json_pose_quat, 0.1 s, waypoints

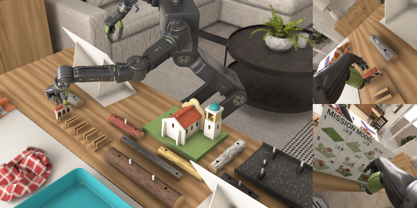R 366 57 979, 1 0 -100, 94 34 1, 22, tips 15 21 124, 15 73 125, 6 43 74, -10 40 66, -21 39 60. L 617 430 844, -1 0 -100, -64 77 1, 27, tips 15 -25 124, 23 -66 125, 6 -69 125, -10 -40 66, -22 -39 60. Base. Camera 342 1828 1789, -9 -82 -57, -99 11 0
{"right": {"position": [0.366, 0.057, 0.979], "rotation": [0.004, 0.573, 0.819, 0.004], "gripper": 0.022, "thumb": [0.015, 0.021, 0.124], "index": [0.015, 0.073, 0.125], "middle": [0.006, 0.043, 0.074], "ring": [-0.010, 0.040, 0.066], "little": [-0.021, 0.039, 0.060]}, "left": {"position": [0.617, 0.430, 0.844], "rotation": [0.003, 0.338, -0.941, -0.003], "gripper": 0.027, "thumb": [0.015, -0.025, 0.124], "index": [0.023, -0.066, 0.125], "middle": [0.006, -0.069, 0.125], "ring": [-0.010, -0.040, 0.066], "little": [-0.022, -0.039, 0.060]}, "base": [0.000, 0.000, 0.000]}

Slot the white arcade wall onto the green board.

{"right": {"position": [0.366, 0.058, 0.980], "rotation": [0.006, 0.574, 0.819, 0.000], "thumb": [0.015, 0.020, 0.124], "ring": [-0.010, 0.041, 0.065]}, "left": {"position": [0.616, 0.431, 0.817], "rotation": [0.002, 0.342, -0.940, -0.002], "gripper": 0.014, "thumb": [0.015, -0.032, 0.124], "index": [0.023, -0.058, 0.125], "middle": [0.006, -0.062, 0.125], "little": [-0.021, -0.039, 0.059]}}
